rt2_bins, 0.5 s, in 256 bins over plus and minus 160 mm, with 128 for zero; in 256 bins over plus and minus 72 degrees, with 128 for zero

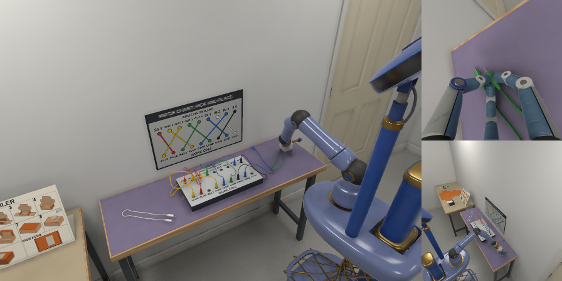R 633 -252 16, 34 -56 -75, -40 64 -66, 9, tips 0 -11 144, 12 5 146, -12 5 145. Base. Camera -338 996 1157, 69 -45 -57, -58 -82 -6

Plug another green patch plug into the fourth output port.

0 128 128 155 128 128 128 255 128 128 128 128 128 128 129 127 128 128 128 128
